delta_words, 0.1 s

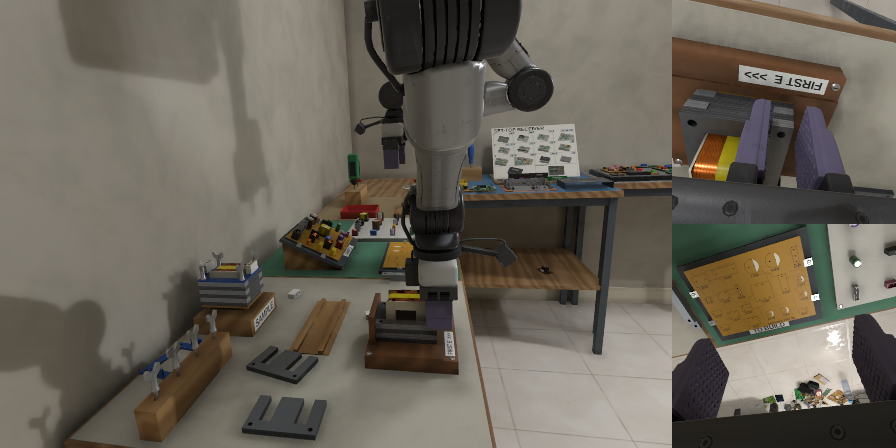R 153 126 1125, 0 100 0, 30 0 95, 94. L 140 309 581, 2 100 0, -22 1 -98, 22. Base. Camera 379, -2 25 97, 100 7 0

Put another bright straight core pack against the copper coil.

R right 0 L right 8 up 12 near 2 tipaway 0 open 8 B500500500
